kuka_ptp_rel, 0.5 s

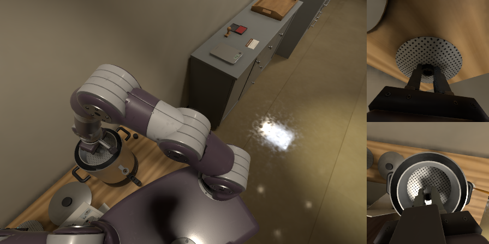R joints -43 45 6 98 -1 14 1, 425 147 299, 22 20 -96, 68 -74 0, 19. L joints 61 83 30 44 10 1 -10, 304 635 19, 18 32 -93, -88 48 0, 31. Torso joints 838. Base. Camera 2 -29 978, 45 -25 -86, -48 -88 0

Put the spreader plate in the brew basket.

R: PTP_REL {A1 0.05, A2 4.04, A3 1.86, A4 -1.78, A5 -0.22, A6 -4.14, A7 0.18}
R: GRIP(9.5)
L: PTP_REL {A1 -0.02, A2 -0.37, A3 0.73, A4 -0.30, A5 0.16, A6 -0.22, A7 -0.16}
L: GRIP(21.6)
